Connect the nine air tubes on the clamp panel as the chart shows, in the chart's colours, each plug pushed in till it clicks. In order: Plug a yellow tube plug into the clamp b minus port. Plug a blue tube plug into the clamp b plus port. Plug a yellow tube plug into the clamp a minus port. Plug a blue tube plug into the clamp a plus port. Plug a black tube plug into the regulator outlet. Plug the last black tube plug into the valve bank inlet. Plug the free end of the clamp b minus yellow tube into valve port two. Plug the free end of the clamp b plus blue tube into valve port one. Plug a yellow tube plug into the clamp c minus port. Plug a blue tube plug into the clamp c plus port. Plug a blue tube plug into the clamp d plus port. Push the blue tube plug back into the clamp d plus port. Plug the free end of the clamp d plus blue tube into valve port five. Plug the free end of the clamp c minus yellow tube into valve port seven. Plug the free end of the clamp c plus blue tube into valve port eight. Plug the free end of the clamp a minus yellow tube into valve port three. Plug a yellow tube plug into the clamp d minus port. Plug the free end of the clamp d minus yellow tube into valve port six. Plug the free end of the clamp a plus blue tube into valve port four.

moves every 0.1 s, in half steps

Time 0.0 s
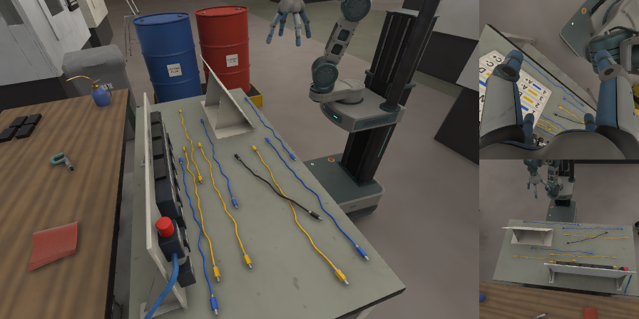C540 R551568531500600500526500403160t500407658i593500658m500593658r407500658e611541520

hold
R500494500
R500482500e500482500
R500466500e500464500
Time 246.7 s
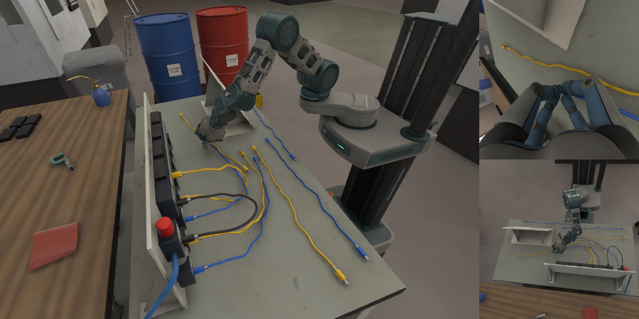C540 R456644457458578547484545412006t500494657i519500656m500519657r488500658e526542439

hold
hold
hold
R500514500
R500528500
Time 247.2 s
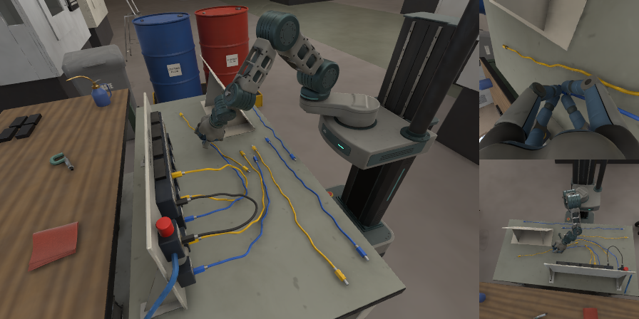C540 R456645457458578547484545412006t500494657i519500656m500519657r488500658e526542439

R498534500
R500530500
R500518500
hold
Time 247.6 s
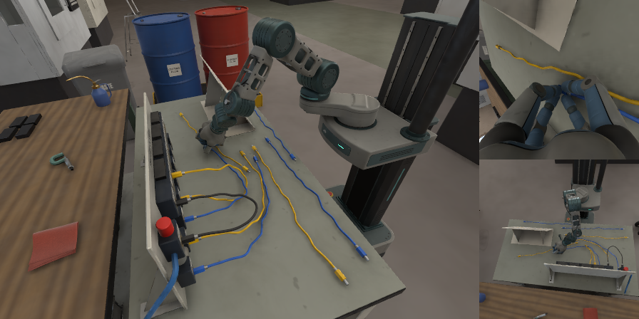C540 R456651457458577547484545412006t500494657i519500656m500519657r488500658e523545437

hold
hold
Rt500506497i493500497m500492496r510500495
Rt500501500i501500500m500499500r501500500
Rt500498500i502500500m500502500r498500500
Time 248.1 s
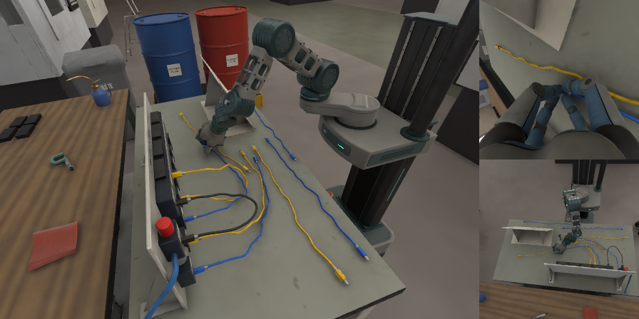C540 R456651457458578547484545412007t500494658i520500657m500520657r487500659e523545437

Rt500496500i504500500m500504500r496500500
Rt500482502i510500500m500510500r490500499
Rt500487499i516500500m500515500r488500499
Rt500487499i509500500m500508500r491500499
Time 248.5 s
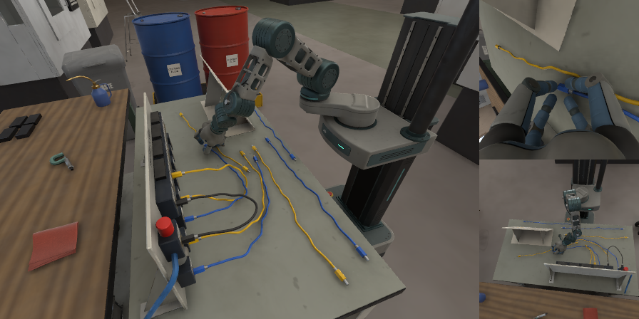C540 R456651457458578547484545412031t500480659i530500657m500529657r478500658e523545437

Ri500500501m500501500
Ri496500501m500496500
Ri496500501m500495500
R500488498m500496500
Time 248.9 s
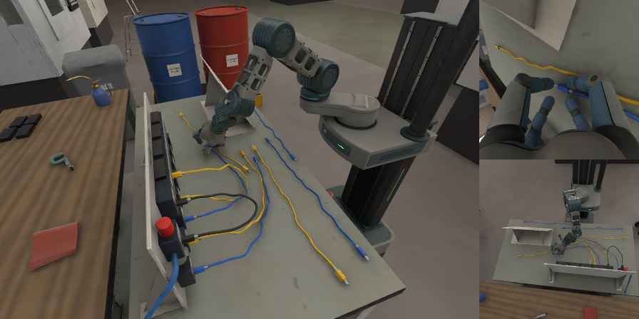C540 R456651457458578547484545412036t500474657i530500658m500529657r474500658e523545437

R500468498i496500500m500497500
R506452489500496500500
R514450472502490502500
R522454454504484503500
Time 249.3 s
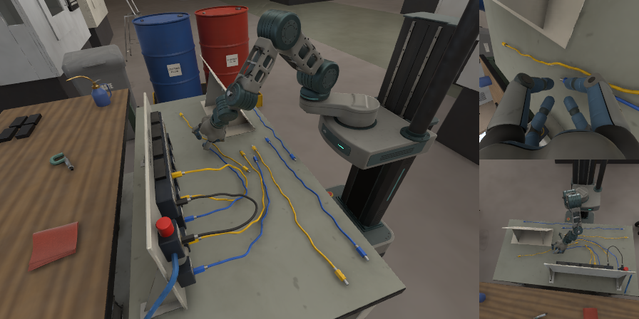C540 R457643455456577546487545412034t500474657i527500658m500526657r474500658e528540438

R528458436504480503500
R528464436504478503500
R524472446504482503500
R516482463504488503500
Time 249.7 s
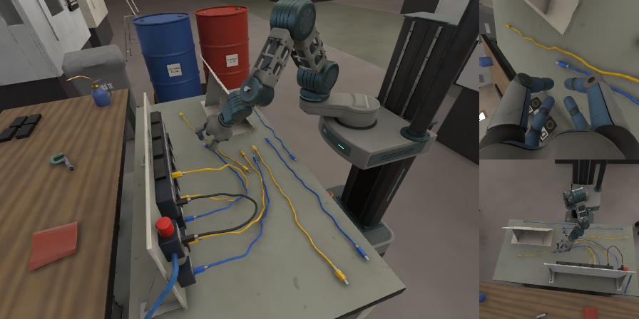C540 R463635442447575540499547412034t500474657i526500658m500526657r474500658e536534435

R508490479502494502500
R504496491
R501498496500498500500
hold
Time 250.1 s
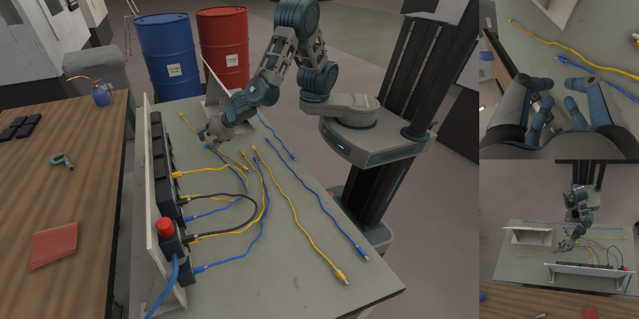C540 R464634439445574539501548412034t500474657i526500658m500526657r474500658e538533434

hold
hold
hold
R492512521498508498500
R482524545496518497500
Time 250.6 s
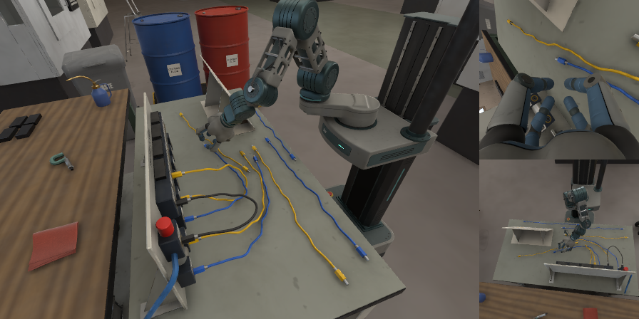C540 R463635442448575541499547412034t500474657i526500658m500526657r474500658e537533434

R474536564497524495500
R474538566497524495500e459530520
R477538559496522497500e463532521
R481538549496516499500
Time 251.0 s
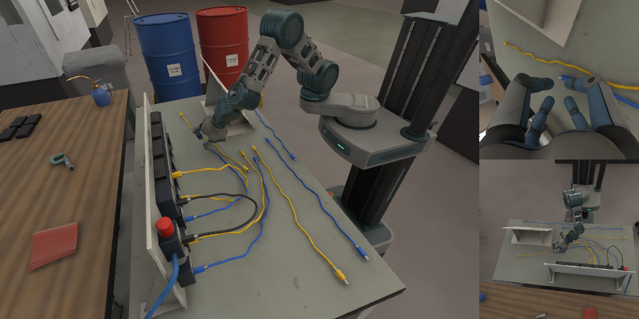C540 R458643455457577547485545412034t500474657i526500658m500526657r474500658e529540438

R486540530498510500500
R491538514
R495532505
R500522502
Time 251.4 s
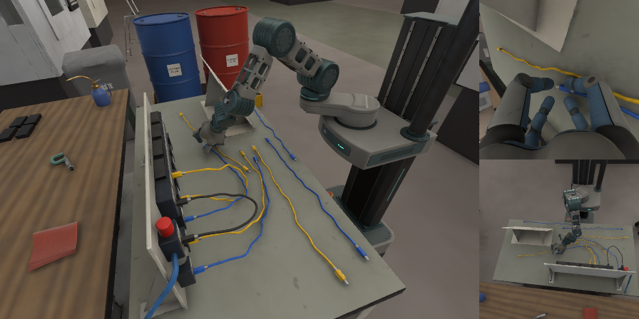C540 R456650458459578548482545412034t500474657i526500658m500526657r474500658e523545438

R500512500
hold
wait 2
Rt500505500i495500500m500496500r506500500
R500502500
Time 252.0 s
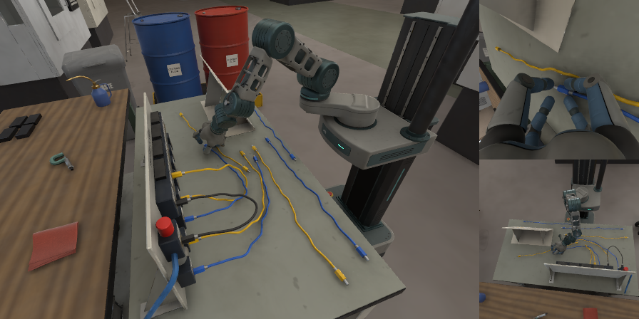C540 R456652458458577548483545412032t500475657i525500658m500525657r475500658e523546438

R500504500t500505500i495500500m500496500r506500500
R500504500t500505500i495500500m500496500r506500500
Rt500505500i499500500m500501500r506500500
R500502500t500505500m500501500r506500500
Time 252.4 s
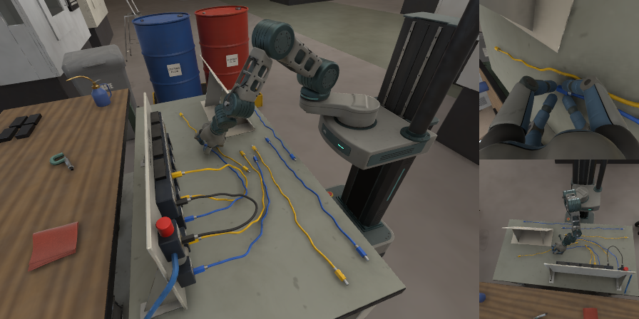C540 R456652458458577548483545412021t500482657i521500658m500522657r483500658e523546437

Rt500505500r506500500
Rt500505500r506500499
R500500500t500505500r506500500
Rt500505500r506500500
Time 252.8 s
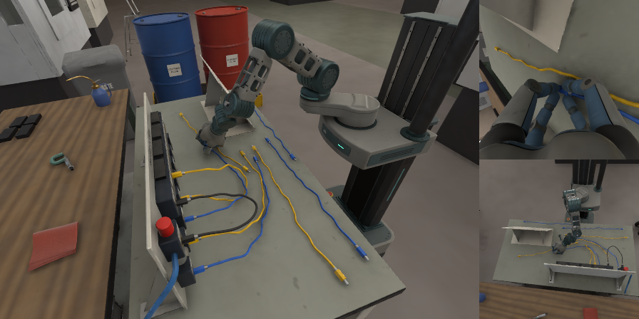C540 R456652458458577548483545412016t500488658i521500658m500523657r489500658e523546437

Rt500506500r506500500
R500500500t500505499i499500499r503500498
R500498500t500505496i494500497m500495498r507500495
Rt500508495i488500495m500489496r513500492
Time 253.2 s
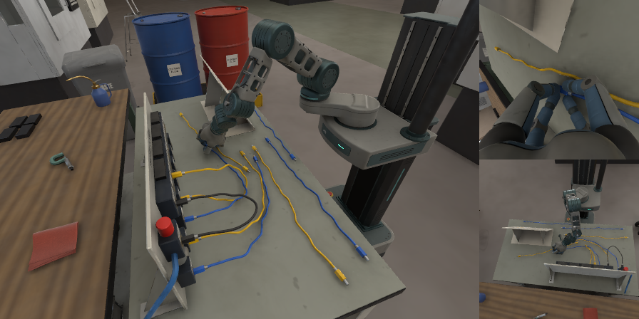C540 R456652458458578548483545412014t500490659i520500657m500523657r490500659e523546437

R500494500t500511493i483500492m500484493r519500489
R500488500m500485492
R500480500t500511494i486500493m500485493
R500474500t500511494
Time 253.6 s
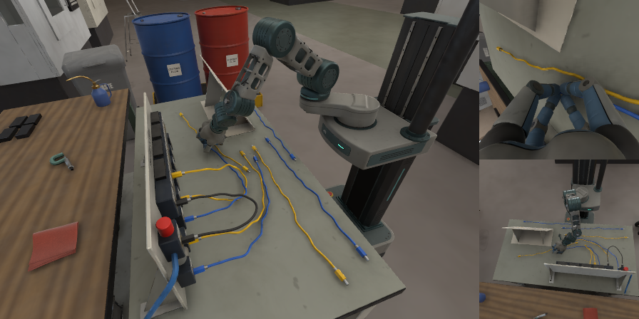C540 R456650458458578548483545412008t500490657i515500655m500517655r491500658e524545438

R500470500
R500470500
R500480500
hold
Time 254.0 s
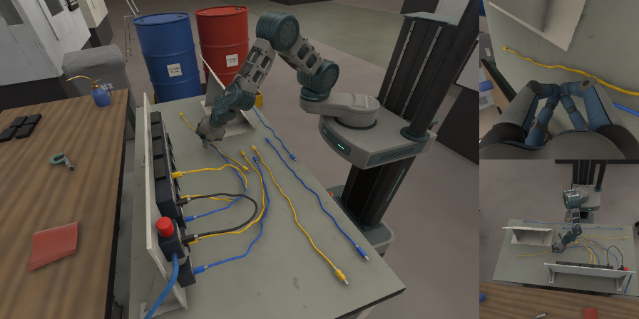C540 R456644458458578547483544412008t500490657i515500655m500517655r491500658e526541439

hold
hold
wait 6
R508480479500494500500t500514492i484500491m500485492r522500486
R520460455500486500500t500521486i473500482m500474483r533500476
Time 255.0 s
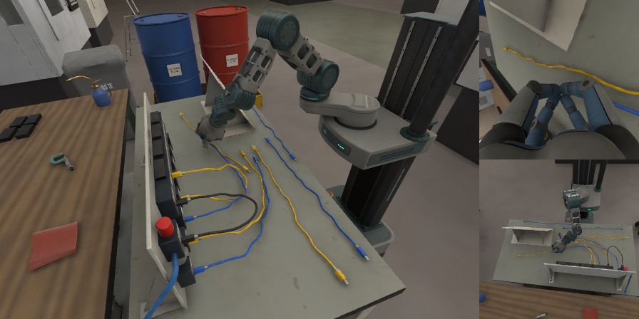C540 R456643457458578547484545412007t500490657i515500655m500517655r492500658e527540439

R532450433498480498500t500525482i468500477m500469478r537500470
R536450424498478498500m500469478r537500470
R534450417500476498500
R532448415500474498500
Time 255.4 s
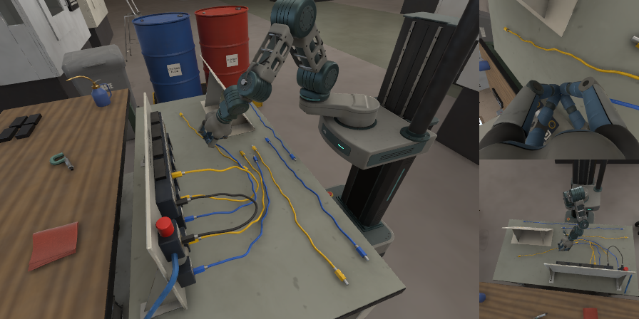C540 R463632441451578539499544410006t500491656i514500655m500516655r492500657e538532437

R530446414500474498500m500469478
R526446416498474500500
R522446413498472498500
R520446414500472498500
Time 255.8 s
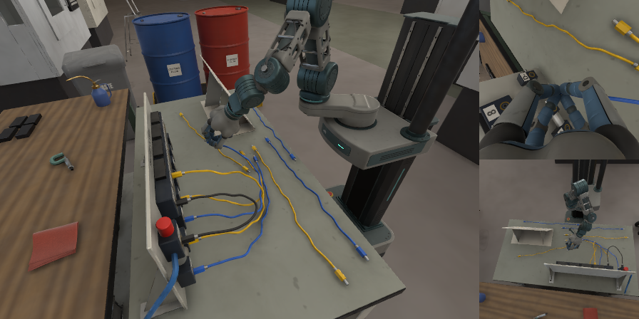C540 R469621423445579528517544412006t500491656i514500655m500516655r492500657e547526436

R516444413500472498500
R514444413498472498500t500524483
R511448410498472498500
R507454407500470500500
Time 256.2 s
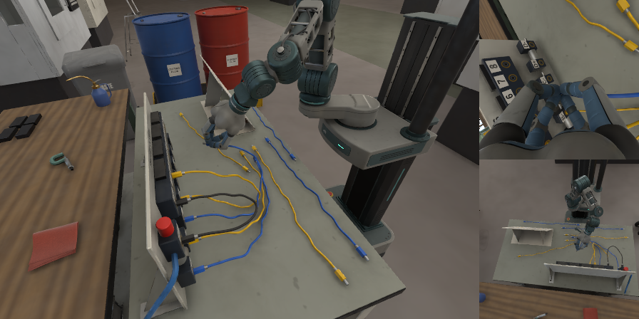C540 R472609404442580516535543417006t500491656i514500655m500516655r492500657e552524435

R502458404500468500500
R497460405498466498500
R492462404498466498500
R488464403500464500500
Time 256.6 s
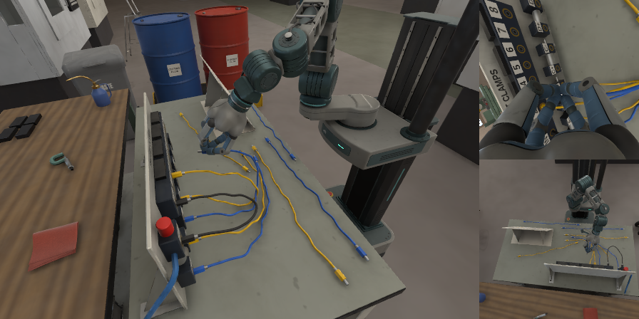C540 R472601383440580502555542428006t500491656i514500655m500516655r492500657e553524431

R482476402500464500500e481518472
R475488407498464500500e474522470
R471504416498466500500
R474512427498470500500
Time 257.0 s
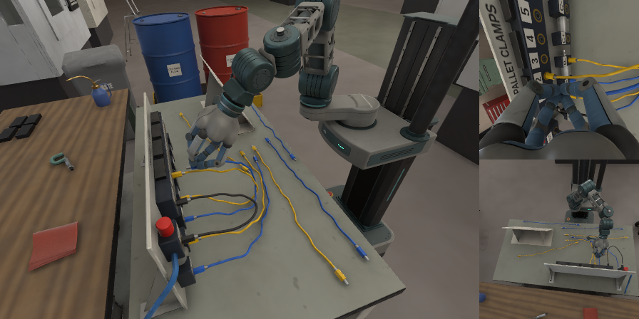C540 R467598363443581487572542444006t500491656i514500655m500516655r492500657e548528424

R483522454498482500500
R492524480498492500500
R497520495
R498514500
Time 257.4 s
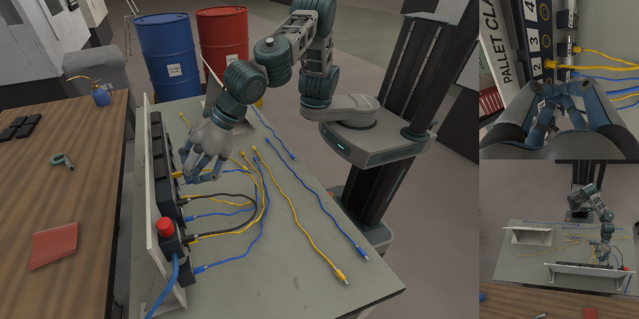C540 R465602356444581482576541451006t500491656i514500655m500516655r492500657e545530420

R500508500
R500504500
hold
hold
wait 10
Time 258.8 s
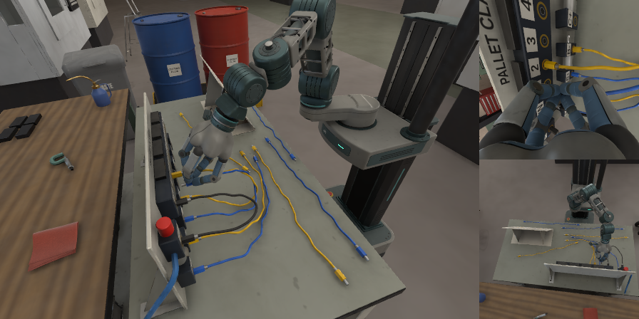C540 R464603356444581482576541450006t500491656i514500655m500516655r492500657e545531420

R494500499499502504500
R491500496498506508500
R487500493498506508500
R483500494499504506500
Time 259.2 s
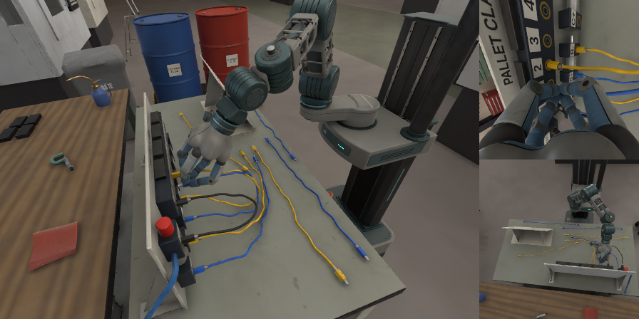C540 R462603355440578483573544448006t500491656i514500655m500516655r492500657e545531419

R478500495
R478500495500502502500
hold
hold
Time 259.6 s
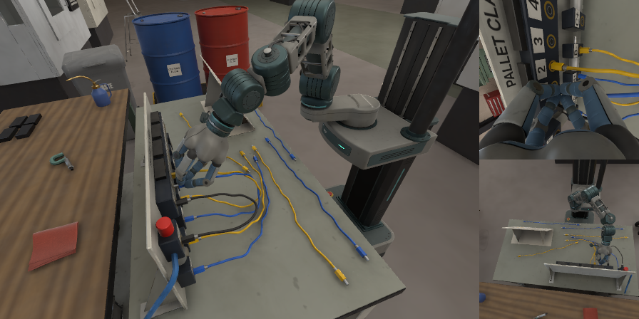C540 R460603355440578483572545447006t500491656i514500655m500516655r492500657e543532417

R490500498r537500470
hold
hold
hold
R486498497
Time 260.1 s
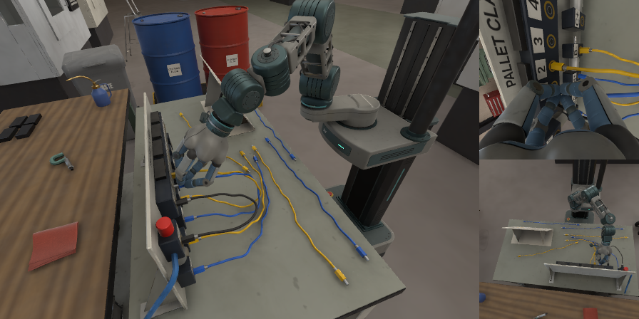C540 R460603355440578483572545447006t500491656i514500655m500516655r493500657e543533417

R482498496i469500477
R477496495498500500500
R473496494
R473498494497500505500
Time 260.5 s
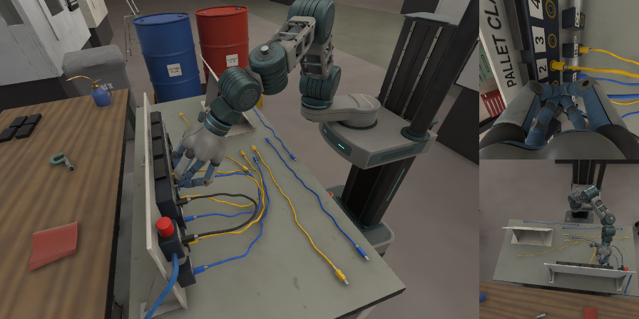C540 R460603354442579483573543448006t500491657i514500655m500516654r493500657e542533416

R477498495496502511500
R480500498494502517500
R482500498494502519500
R484500499492500521500
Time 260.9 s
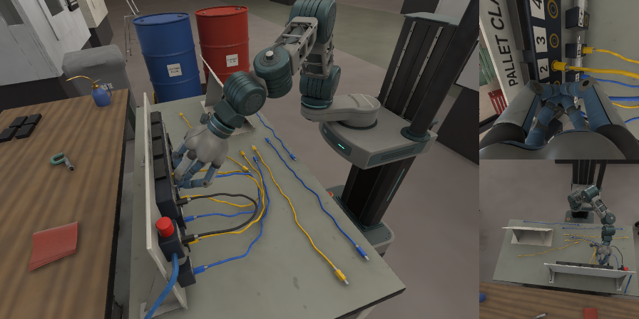C540 R459603354436575482570548447006t500491657i514500655m500516655r493500657e544533416

R486500499492500519500
R490498500495500513500
R492498500
R494498501
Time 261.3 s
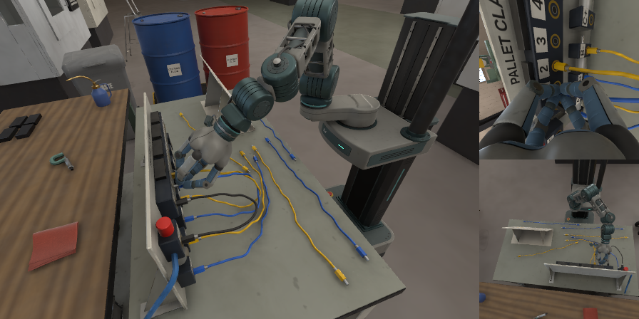C540 R460603355431569480567551446006t500491657i514500655m500516655r493500657e546532418

R492496500497502504500
hold
hold
hold
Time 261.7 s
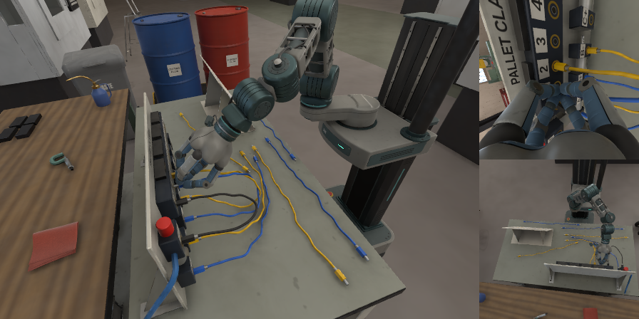C540 R460603355430569480566551445006t500491657i514500655m500516654r493500657e546532418

hold
hold
hold
Rm500470479
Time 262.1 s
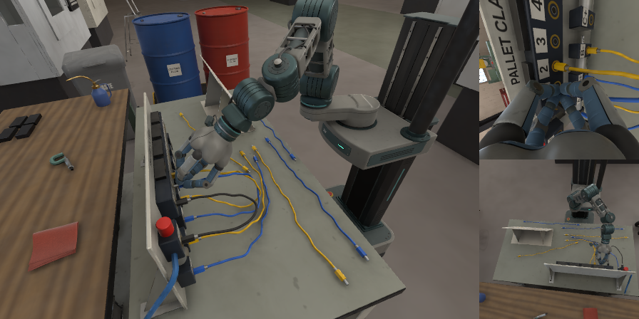C540 R460603355430569480566551445005t500491657i514500655m500515654r493500657e546532418

hold
hold
hold
hold
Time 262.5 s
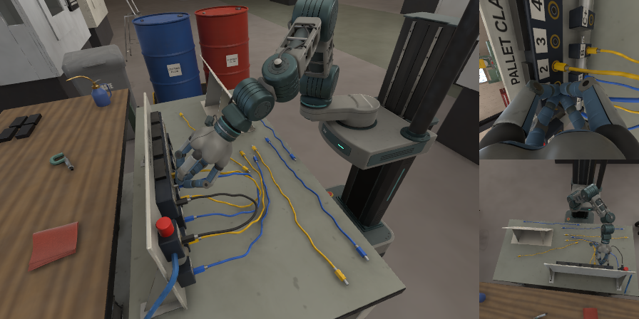C540 R460603355430569480566551445005t500491656i514500655m500515654r493500657e546532418

hold
hold
hold
hold
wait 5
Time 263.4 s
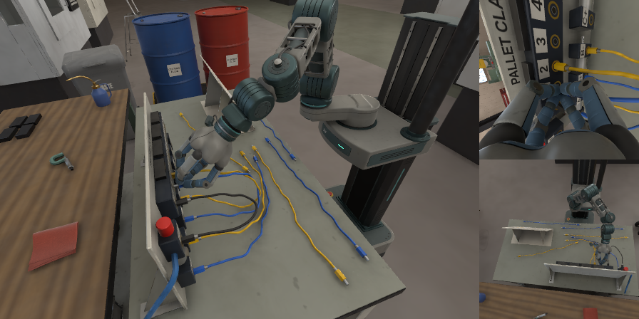C540 R460603355430569480566551445005t500491656i514500655m500515654r493500657e546532418

hold
hold
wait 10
R490498498
R486498497
